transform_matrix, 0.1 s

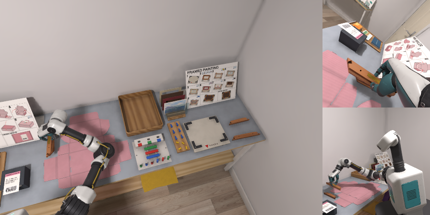R 522 -406 113, 5 5 -100, 74 67 7, 9, tips 15 30 124, 15 64 125, 7 45 63, -10 43 56, -22 42 51. Base. Camera -286 -202 1292, 23 -53 -82, -88 -47 6
matrix: -0.667 0.743 0.051 0.522 0.745 0.666 0.046 -0.406 0.000 0.069 -0.998 0.113; gripper: 0.009; thumb: 0.015 0.030 0.124; index: 0.015 0.064 0.125; middle: 0.007 0.045 0.063; ring: -0.010 0.043 0.056; little: -0.022 0.042 0.051
base: 0.000 0.000 0.000

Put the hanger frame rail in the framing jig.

matrix: -0.668 0.743 0.049 0.521 0.744 0.666 0.045 -0.406 0.001 0.066 -0.998 0.131; gripper: 0.000; thumb: 0.016 0.046 0.119; index: 0.017 0.047 0.119; middle: 0.007 0.044 0.063; ring: -0.010 0.042 0.056; little: -0.021 0.041 0.051
